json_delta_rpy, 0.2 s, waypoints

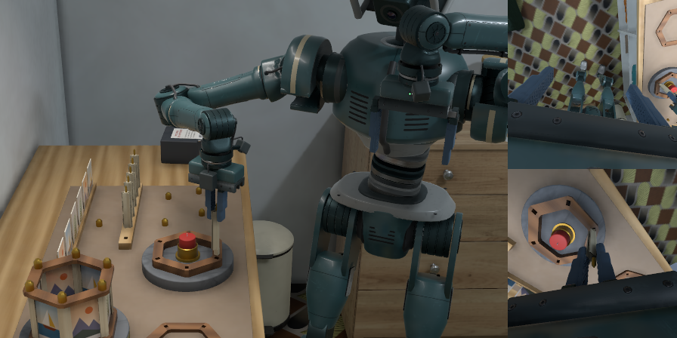R 359 -303 163, 0 -1 -100, 8 100 -1, 14. L 486 113 439, 0 0 -100, 0 -100 0, 110. Base. Camera 1663 298 934, -84 -33 -42, -38 93 2

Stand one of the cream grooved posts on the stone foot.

{"right": {"position": {"x": -0.3, "y": -0.6, "z": -1.1}, "rotation": {"roll": 0.1, "pitch": 0.0, "yaw": 0.1}, "grip": 0.09}, "left": {"position": {"x": -0.1, "y": 0.0, "z": 0.1}}, "base": {"forward": 0.1, "left": 0.1, "turn_left": 0.0}}
